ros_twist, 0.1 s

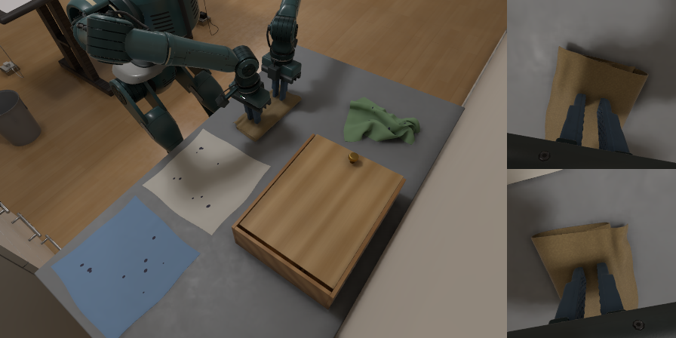R 455 -64 29, 0 11 -99, -100 4 1, 16. L 459 57 31, 0 -10 -99, 100 -2 0, 16. Base. Camera 933 -595 739, -41 43 -80, 78 62 -6

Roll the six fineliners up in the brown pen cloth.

right_twist: {linear: {x: 0.018, y: -0.002, z: -0.009}, angular: {x: 0.00, y: 0.00, z: 0.00}}
right_gripper: {position: 0.016}
left_twist: {linear: {x: 0.020, y: 0.006, z: 0.003}, angular: {x: 0.00, y: 0.00, z: 0.00}}
left_gripper: {position: 0.016}
cmd_vel: {linear: {x: 0.000, y: 0.000}, angular: {z: 0.00}}
